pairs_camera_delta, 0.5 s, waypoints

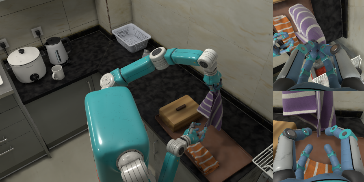R 350 207 1343, 74 -34 58, 41 91 2, 39, tips 0 -26 123, 27 0 124, 0 26 123, -26 0 123. L 396 -14 1248, 38 60 71, 42 -79 45, 1, tips 0 6 123, 9 0 124, 0 -8 124, -7 0 124. Base. Camera 1259, -7 -72 -69

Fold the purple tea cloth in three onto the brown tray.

R: position x=+7 y=-7 z=+8 rotation rx=+0.1 ry=+0.0 rz=-0.2 grip=+1 thumb thumb_x=+0 thumb_y=-1 thumb_z=-1 index index_x=+0 index_y=+0 index_z=+0 middle middle_x=+0 middle_y=+0 middle_z=+0 ring ring_x=+0 ring_y=+0 ring_z=+0 | L: position x=+0 y=+0 z=-1 rotation rx=+0.1 ry=+0.2 rz=-0.5 grip=-1 thumb thumb_x=+0 thumb_y=-33 thumb_z=-31 index index_x=-44 index_y=+0 index_z=-51 middle middle_x=+0 middle_y=+44 middle_z=-52 ring ring_x=+41 ring_y=+0 ring_z=-50 | base forward=+0 left=+0 turn_left=-0.1
